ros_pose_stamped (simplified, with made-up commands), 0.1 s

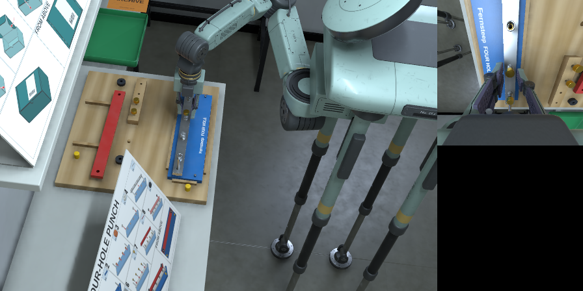R 557 -37 920, 0 0 -100, 100 1 0, 26. Base. Camera 483 1234 2311, -2 -64 -77, -99 -9 10
pose: {position: {x: 0.5568, y: -0.0374, z: 0.9204}, orientation: {x: 0.703, y: 0.711, z: 0.000, w: 0.000}}
gripper: {position: 0.0259}
base: {forward: 0.0000, left: 0.0000, turn_left: 0.000}

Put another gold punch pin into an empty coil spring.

pose: {position: {x: 0.5646, y: -0.0395, z: 0.9403}, orientation: {x: 0.703, y: 0.711, z: 0.000, w: 0.001}}
gripper: {position: 0.0310}
base: {forward: 0.0001, left: 0.0000, turn_left: 0.000}
